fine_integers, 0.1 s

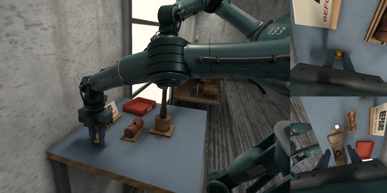R 422 23 232, -1 0 -100, 100 2 -1, 54. L 614 203 16, 1 0 -100, -100 2 -1, 25. Base. Camera 271 647 390, 32 -88 -35, -94 -35 2
42223,2260,23153,-22003,-22390,132,5362,61408,20297,1575,-21957,22436,-87,2546,0,0,0

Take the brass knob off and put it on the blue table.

42223,2259,21953,-21998,-22389,117,5362,61387,20312,1464,-21963,22438,-89,1518,-4,-1,0
